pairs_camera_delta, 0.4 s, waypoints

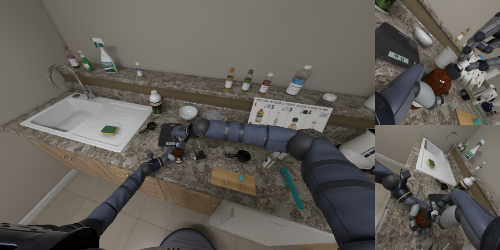R -51 97 655, -9 68 73, -78 -50 37, 1, tips 15 35 124, 16 58 125, 7 45 63, -10 43 56, -22 41 51. L -18 170 731, 99 11 5, -3 67 -75, 19, tips 15 -21 123, 21 -58 124, 4 -52 124, -12 -60 121, -27 -74 109. Base. Head 8 45. Camera 1617, 0 -71 -71

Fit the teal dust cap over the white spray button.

R: position x=-1 y=+6 z=+8 rotation rx=+0.0 ry=+0.3 rz=-0.4 grip=-1 thumb thumb_x=+5 thumb_y=+33 thumb_z=-16 index index_x=+7 index_y=-32 index_z=-17 middle middle_x=+0 middle_y=+0 middle_z=-1 ring ring_x=+0 ring_y=-1 ring_z=+0 little little_x=+0 little_y=+1 little_z=-1 | L: position x=+1 y=+1 z=+1 rotation rx=-0.1 ry=+0.1 rz=-0.1 grip=-15 thumb thumb_x=+0 thumb_y=-10 thumb_z=-1 index index_x=-1 index_y=+7 index_z=-1 middle middle_x=+0 middle_y=+0 middle_z=+0 ring ring_x=+0 ring_y=+0 ring_z=-1 little little_x=+0 little_y=+1 little_z=+0 | base forward=+0 left=+0 turn_left=+0.1 | head pan=-0.1 tilt=+0.0
